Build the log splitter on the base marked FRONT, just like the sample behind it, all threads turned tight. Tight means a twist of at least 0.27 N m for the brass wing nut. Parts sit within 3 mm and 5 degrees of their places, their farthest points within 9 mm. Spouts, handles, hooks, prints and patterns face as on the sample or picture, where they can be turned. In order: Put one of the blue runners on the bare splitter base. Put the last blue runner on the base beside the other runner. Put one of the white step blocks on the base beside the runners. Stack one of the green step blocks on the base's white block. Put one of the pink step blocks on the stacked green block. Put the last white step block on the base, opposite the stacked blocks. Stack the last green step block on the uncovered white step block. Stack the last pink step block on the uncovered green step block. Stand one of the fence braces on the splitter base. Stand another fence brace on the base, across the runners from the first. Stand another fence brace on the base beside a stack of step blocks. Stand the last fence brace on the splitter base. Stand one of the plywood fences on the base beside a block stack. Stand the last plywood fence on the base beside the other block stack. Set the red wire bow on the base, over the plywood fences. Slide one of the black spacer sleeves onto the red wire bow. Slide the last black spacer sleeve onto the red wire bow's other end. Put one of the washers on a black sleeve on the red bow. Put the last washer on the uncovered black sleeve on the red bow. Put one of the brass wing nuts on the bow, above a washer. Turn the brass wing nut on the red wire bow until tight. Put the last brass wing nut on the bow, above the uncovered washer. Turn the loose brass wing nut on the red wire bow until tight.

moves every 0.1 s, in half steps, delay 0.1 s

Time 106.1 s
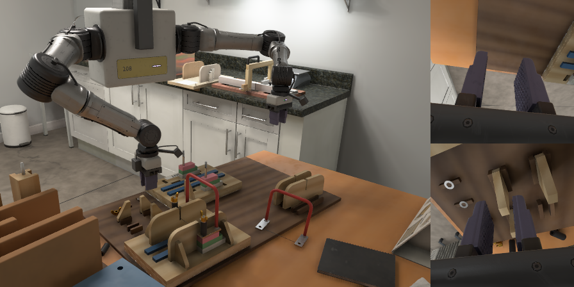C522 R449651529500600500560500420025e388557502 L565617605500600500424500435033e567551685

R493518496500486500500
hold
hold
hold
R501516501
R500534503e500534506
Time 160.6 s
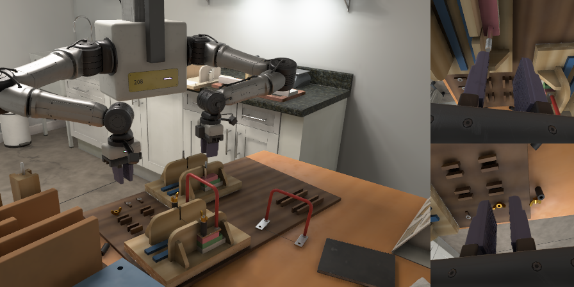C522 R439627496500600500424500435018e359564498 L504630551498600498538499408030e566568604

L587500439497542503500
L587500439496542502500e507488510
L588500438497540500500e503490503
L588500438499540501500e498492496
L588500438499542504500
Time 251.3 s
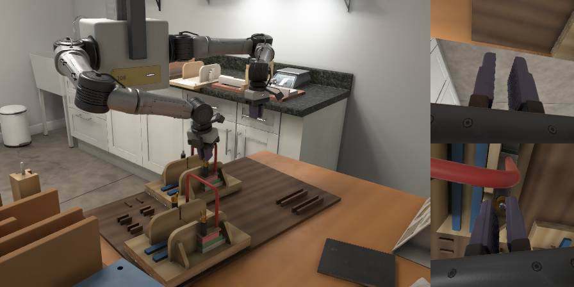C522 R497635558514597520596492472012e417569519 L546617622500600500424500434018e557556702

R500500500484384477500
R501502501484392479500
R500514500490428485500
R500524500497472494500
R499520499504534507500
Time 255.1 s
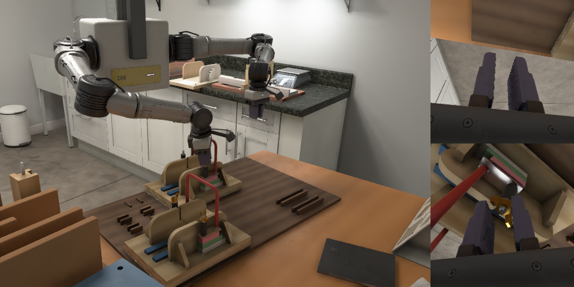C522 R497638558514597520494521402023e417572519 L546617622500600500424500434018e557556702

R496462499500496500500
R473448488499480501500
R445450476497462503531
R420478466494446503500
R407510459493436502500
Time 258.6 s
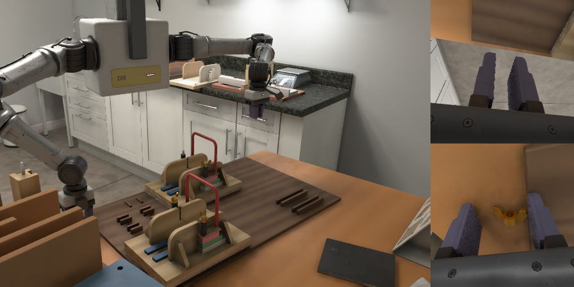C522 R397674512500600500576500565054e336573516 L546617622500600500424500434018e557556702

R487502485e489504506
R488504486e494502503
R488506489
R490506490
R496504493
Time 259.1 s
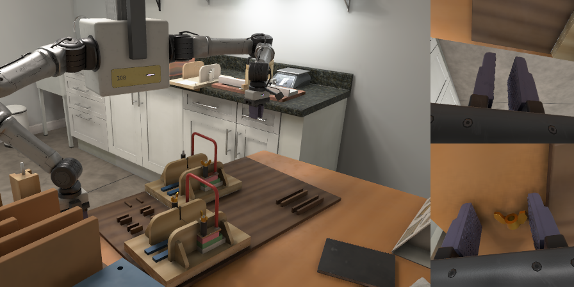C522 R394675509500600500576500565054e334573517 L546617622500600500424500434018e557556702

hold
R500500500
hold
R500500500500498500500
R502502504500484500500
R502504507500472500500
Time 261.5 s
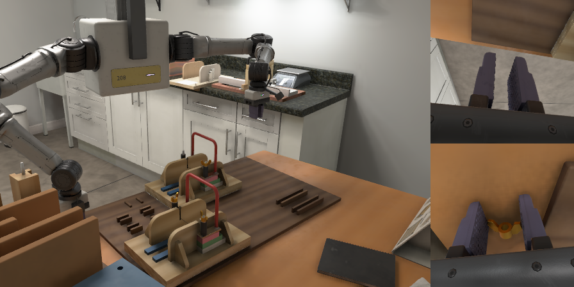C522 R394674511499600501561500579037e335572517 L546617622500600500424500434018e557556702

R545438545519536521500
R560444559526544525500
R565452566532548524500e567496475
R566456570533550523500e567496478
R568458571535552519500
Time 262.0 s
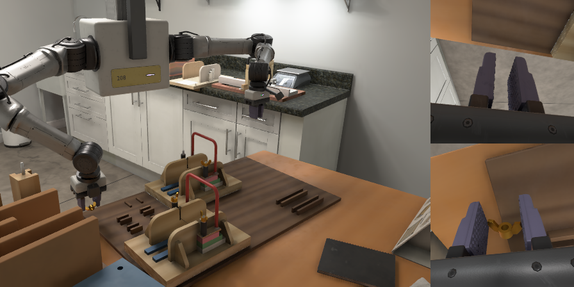C522 R408660524485596525585500553037e348570512 L546617622500600500424500434018e557556702

R569458570537552516500
R572458570539550511500
R573456568540550507500
R573456568540550504500
R573456568541550500500e511522502
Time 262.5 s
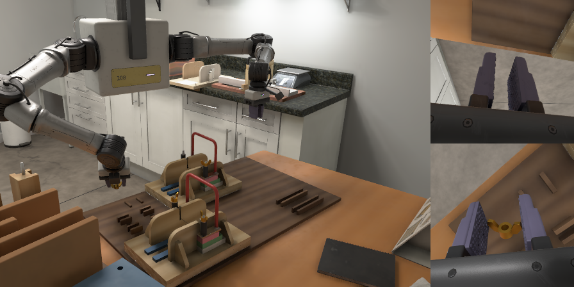C522 R427648543494579561600500509037e357574510 L546617622500600500424500434018e557556702

R574456567539552496500e504522504
R576456565539552493500e497524506
R577456564539552487500
R579456562538552483500
R577454561536552482500
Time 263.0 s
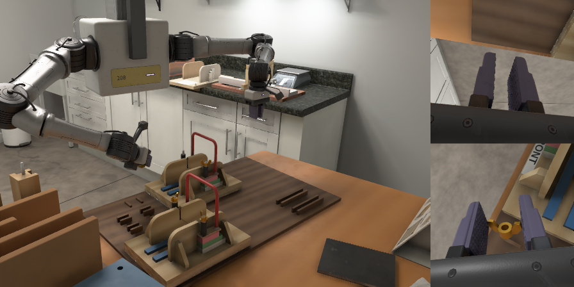C522 R447636561531552580593501463037e358582512 L546617622500600500424500434018e557556702

R578452560535552478500
R578454557532552475500
R576460557529552472500
R574470555526552469500
R567492549522546471500
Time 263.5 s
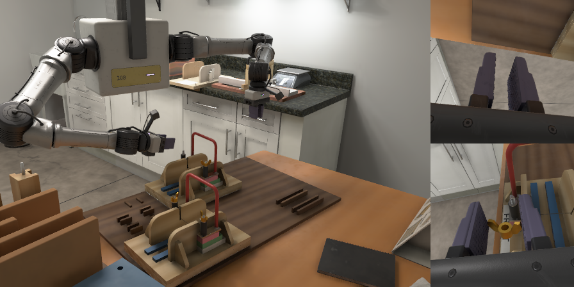C522 R468624576573518566567501425037e359601520 L546617622500600500424500434018e557556702

R554514539516540474500
R533530523508528483500
R513536509503514491500
R503524500
R500510500
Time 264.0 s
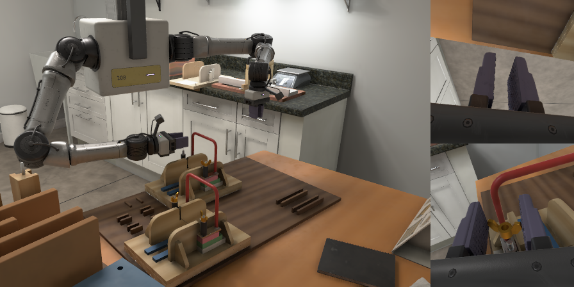C522 R477629583589499546546501411037e359623537 L546617622500600500424500434018e557556702

hold
hold
R500502500
R500506500499502501500
R500510500497502503500
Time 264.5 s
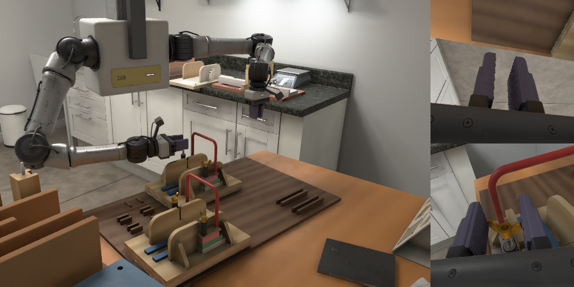C522 R478630583589499546546501411037e359623537 L546617622500600500424500434018e557556702

R499512499
R499512499
R500512500
R500512500
R500510500
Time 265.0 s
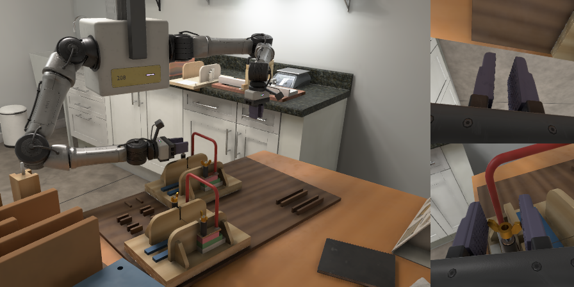C522 R477633583589501545545500411037e358625539 L546617622500600500424500434018e557556702

hold
hold
hold
R500500503499500499510
R500500503499500499509
hold
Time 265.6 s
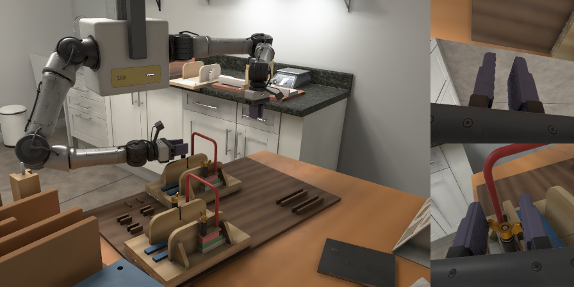C522 R477634583589501545545500411037e358625540 L546617622500600500424500434018e557556702

R499500501500500500500
R500500500
hold
hold
hold
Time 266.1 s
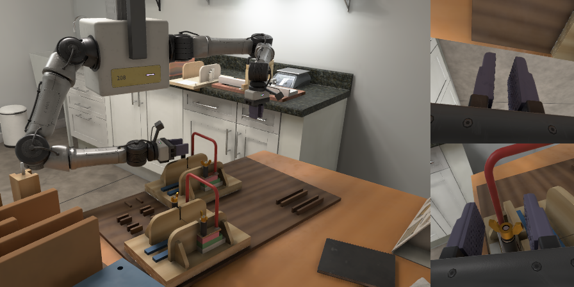C522 R477634583589501545545500411046e358625539 L546617622500600500424500434018e557556702

R500480500
R500456500
R501436499496494504500
R501426501493490510500
R500438497492490509500
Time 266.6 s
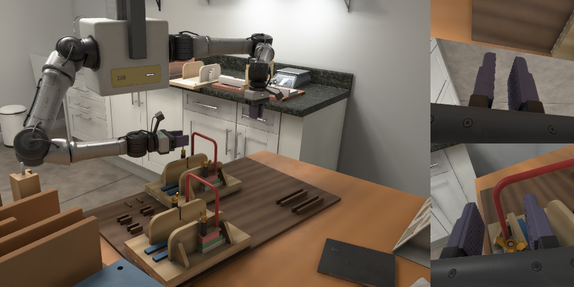C522 R478622584587504548549499413046e364610525 L546617622500600500424500434018e557556702

R499470499
R497496503500498503500
Re508486491
hold
R501498499e510484490
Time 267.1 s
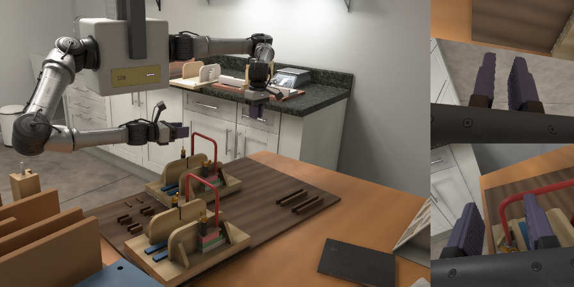C522 R477618584586508550551499414046e368602519 L546617622500600500424500434018e557556702

Re511480488
Re514476488
Re516472485
Re523462481
Re530452479
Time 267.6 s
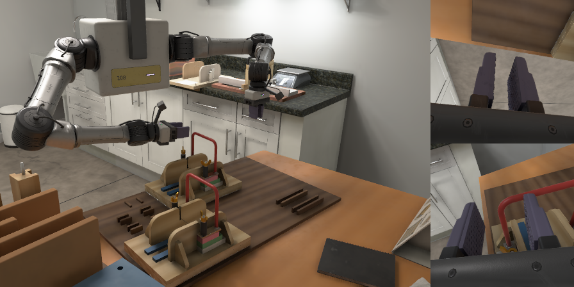C522 R477618584586508550551499414046e372595515 L546617622500600500424500434018e557556702

Re536444479
Re542438479
R500500500e550432481
R500492503495494506466e549422483
R500478503482482516500e542404484
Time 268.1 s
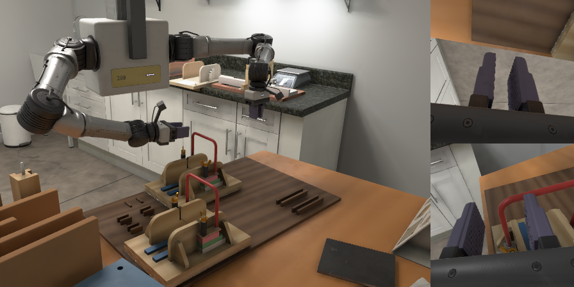C522 R477617584585509552552499415046e383578510 L546617622500600500424500434018e557556702

R499474504473470526500e534396488
R497484506467464529500
R496496504464464530500
R496504502464466527500
R494506500461468524500
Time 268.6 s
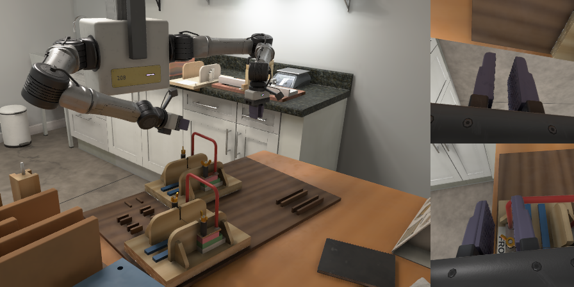C522 R477614585560546566576492436014e387565509 L546617622500600500424500434018e557556702

R496504502460466520500
R499504499458468518500
R496506499458468516500
R496504499457468511500e557432518
R498502496456470509500
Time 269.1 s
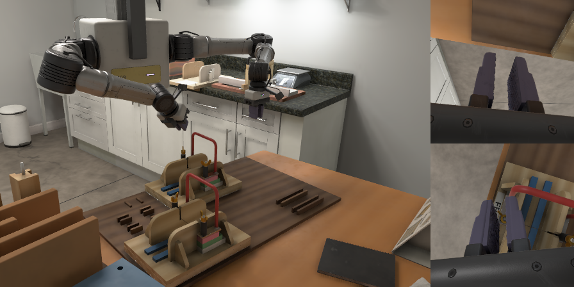C522 R475616585532577555593486466012e401550512 L546617622500600500424500434018e557556702

R500502494456470506500
R498502496456470503500
R498506496456472500500e554434536
R500516494457472496500
R503534494460474493500
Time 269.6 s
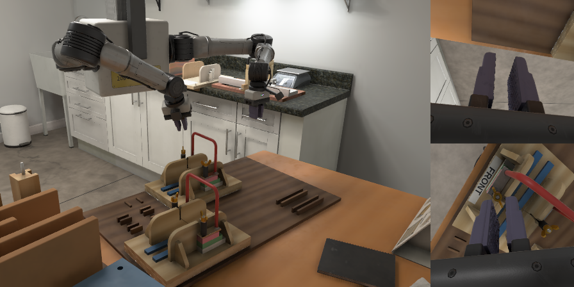C522 R475617583520594527598480499012e415534520 L546617622500600500424500434018e557556702

R503562497466478493500
R501574499473484494500
R501564499486490498500
R501542499496496499500
hold
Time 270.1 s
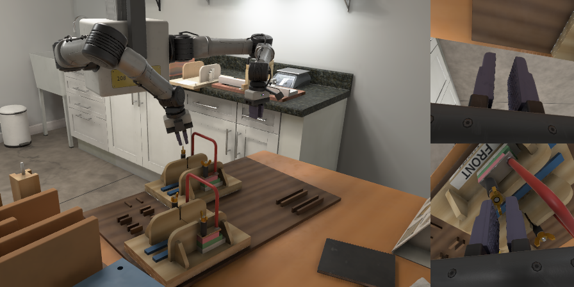C522 R476633583522597511596477516012e425540525 L546617622500600500424500434018e557556702

R499504501
hold
hold
R499516499500502500500
R499530499501510501500
R500524500509542505500e500536494
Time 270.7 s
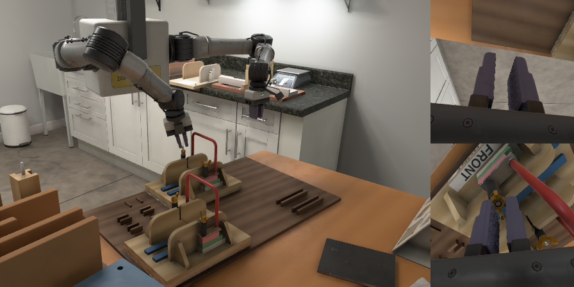C522 R476635582522597511596477515012e426543524 L546617622500600500424500434018e557556702

R500508500517578508500e485536484
R501500499522596509500e477546481
R499502499523600511500 Le500500500
R499502501523600511500
R500500500522598509500
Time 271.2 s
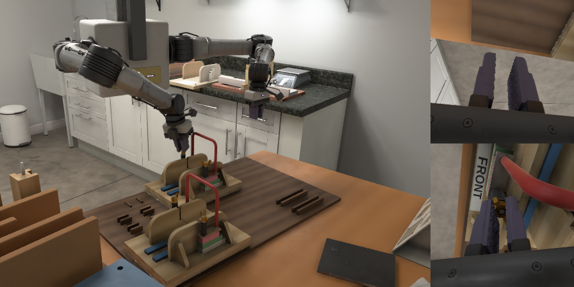C522 R476637582522597511581488442012e421555520 L546617622500600500424500434018e557556702

R499502501523598511500e480546489
R499502501523598511500
R500500500523600511500e481542494
R500500500523600511500
R500500500523598511500
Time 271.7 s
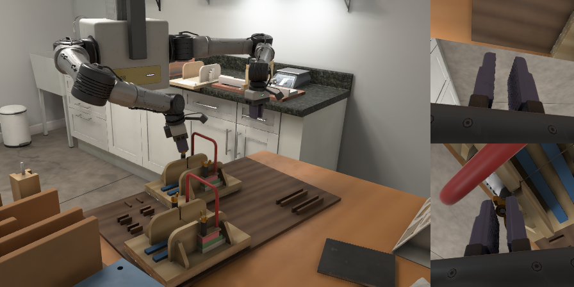C522 R476637582522597510503510401012e415567518 L546617622500600500424500434018e557556702

R500500500519586509500e487536499
R500488500506528503500
R500476500491462495500
R500480500481416491500
R500494503476396491500e521444504
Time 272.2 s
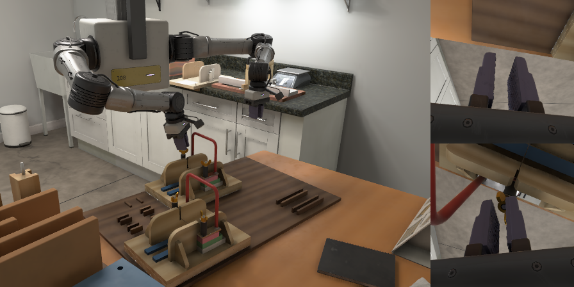C522 R476634582522597510480515403012e415566517 L546617622500600500424500434018e557556702

R501500501474388490500
R501498499474386487500
R499498499474386487500e519450509
R499500499474386490500 Le500498500
R501500499474386490500
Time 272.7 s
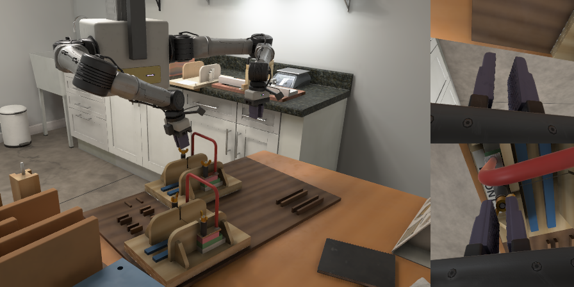C522 R475634582522597510574490433012e421552520 L546617622500600500424500434018e557555701

R499502501476386488500e520452516
R499496501474386487500
R501500501473386488500
R500502500474386490500e523452525
R500500500474386490500
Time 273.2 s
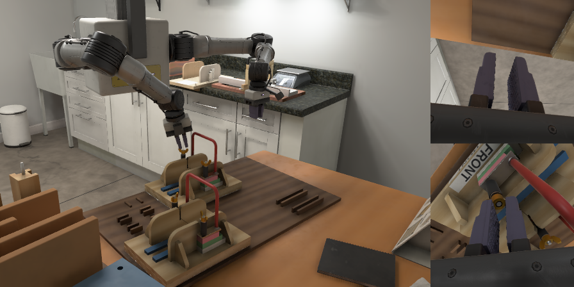C522 R476634583522597510591476534012e427540526 L546617622500600500424500434018e557556702

R500498500474384487500e527446536
R500502500476392488500
R500514500483428492500e515492514
R500524500e498534487
R500518500509534505500
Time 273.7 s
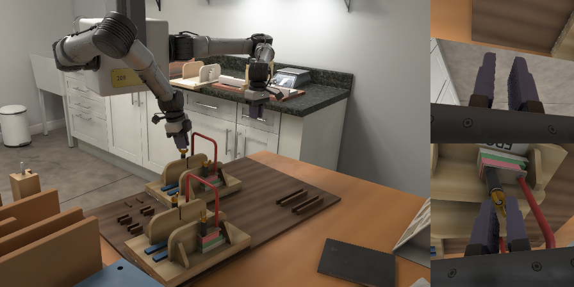C522 R476636583522597510531483594012e431535530 L546617622500600500424500434018e557556702

R500506500519584509500
R501500499524606512500
R500500500526610510500e469552469
R500500500524612512500
R500502500524612512500
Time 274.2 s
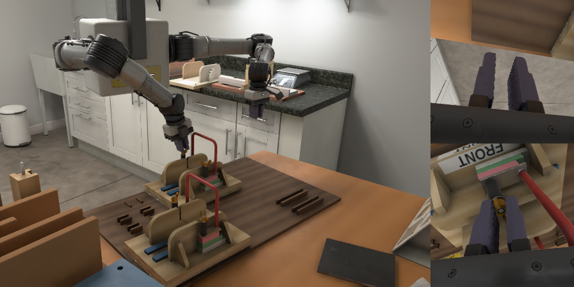C522 R476637583522597510589476539012e424549522 L546617622500600500424500434018e557556702

R500502500526610510500e474550481
R500502500526610510500
R499502501524610512500
R499502501526612513500e478552491
R499500501527610512500
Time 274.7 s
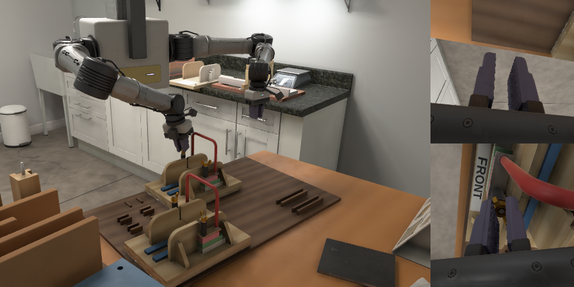C522 R476638582522597510579488440012e417563519 L546617622500600500424500434018e557556702

R499500501526610510500e480546495
R499502501524612512500
R501502501524612512500
R501500501524610512500e482550502
R501498501523598511500
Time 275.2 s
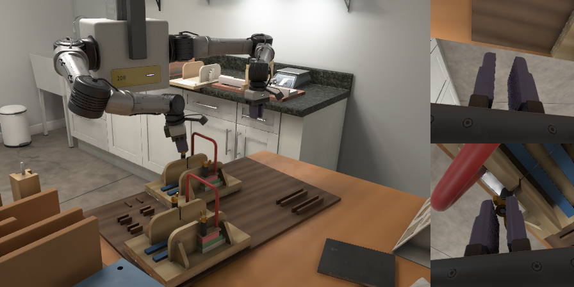C522 R476638582522597510489513401012e412576518 L546617622500600500424500434018e557556702

R500488500509536503500
R499476501493464496500e507468496
R500480500481416491500e517442494
R501492499476394488500
R500500500474388487500
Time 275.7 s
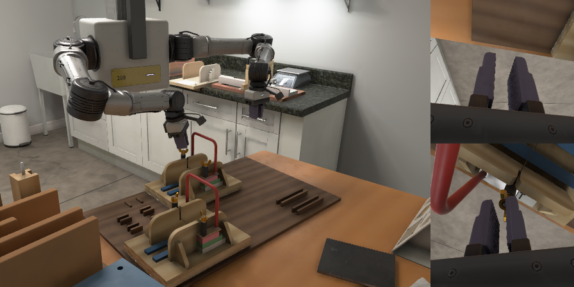C522 R476634582522597510500511401012e414570517 L546617622500600500424500434018e557557702

R499500501474386490500
R500500500474386490500e521448506
R501498499474386487500
R500500500474386487500
R499500501474386490500e523452513
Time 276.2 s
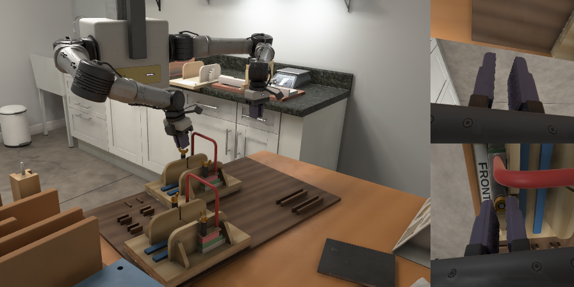C522 R476634582522597510586485451012e418558519 L546617622500600500424500434018e557556702

R500500500474386490500
R501498499474386487500e523448519
R500498500474386487500
R500500500474386490500
R500500500474386490500e525450523
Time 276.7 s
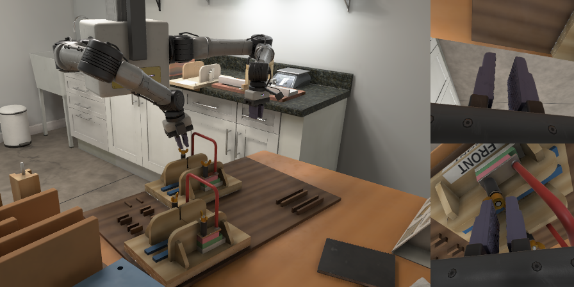C522 R476634583522597510581476554012e424545523 L546617622500600500424500434018e557557702

R500502500476392488500
R500514500483426492500
R500524500491466497500
R500518500497490500500
R500506500500498500500
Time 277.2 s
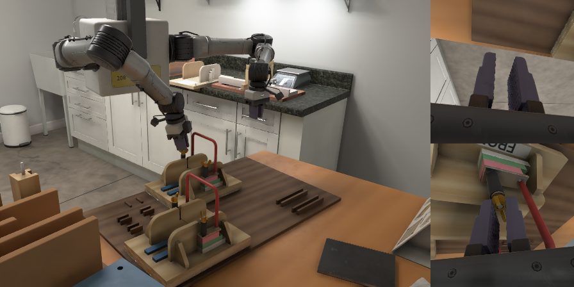C522 R476637583522597510528484595012e429540527 L546617622500600500424500434018e557556702

hold
hold
R500500500510544504500e491518492
R500500500520590508500
R499502499524608512500
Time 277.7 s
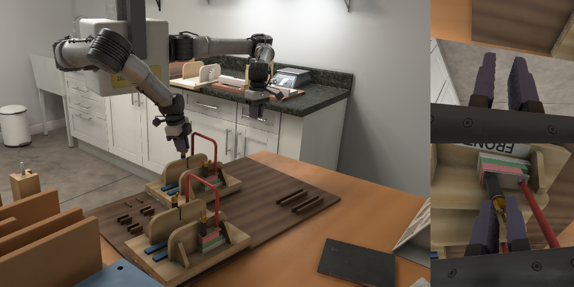C522 R476638582522597510556479580012e426545524 L546617622500600500424500434018e557557702

R500500500524608512500e474550475
R500502500524610512500
R500502500524610512500e478548482
R500502500526610510500
R499500501526608510500
